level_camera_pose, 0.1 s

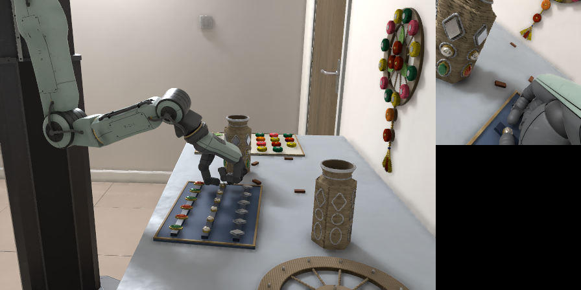R 17 416 1011, 1 100 7, 100 -1 9, 6, tips 22 38 129, 24 75 130, 8 52 90, -13 48 80. Camera 431, 0 29 96, 100 -1 0
R504604503501600507600499509006t500500500i500500500m500500500r500500500

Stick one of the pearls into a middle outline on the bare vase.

R504604503501600507600499509004t500502500i500499501
